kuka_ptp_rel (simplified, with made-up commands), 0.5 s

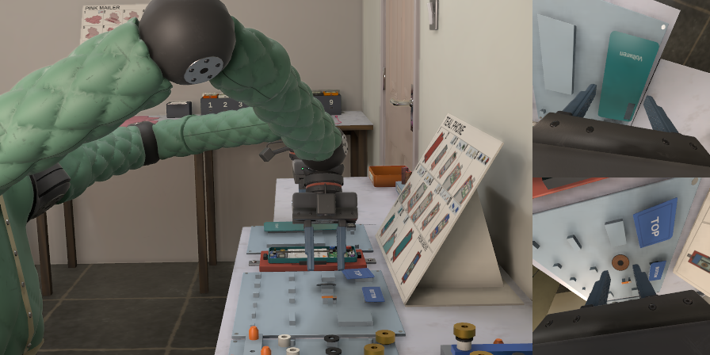R joints 121 -6 -116 92 -64 88 -19, 654 212 869, 8 -42 -91, 97 22 -2, 40. L joints 129 92 -118 119 93 -100 41, 548 596 867, 0 0 -100, -23 97 0, 84. Torso joints 449. Camera 856 -1073 1269, -23 96 -19, 97 23 -3

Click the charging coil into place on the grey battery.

R: PTP_REL {A1 -0.45, A2 -0.16, A3 -0.71, A4 0.19, A5 -0.03, A6 -1.15, A7 3.60}
